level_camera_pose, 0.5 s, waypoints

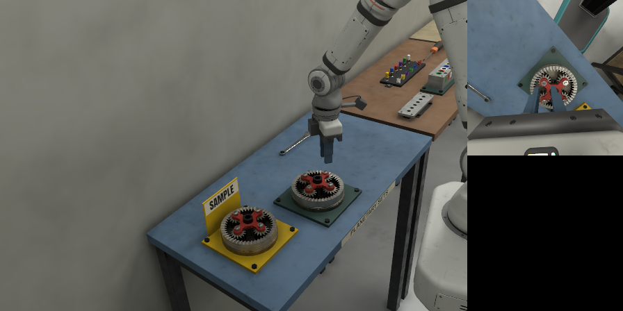R 177 692 1029, 0 100 0, 14 0 -99, 22. Base. Camera 814, -6 54 84, 99 11 0
R544673507500600500514500401022 B500500500

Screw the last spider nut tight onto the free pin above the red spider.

R549652503500600499515499401040 B500500499
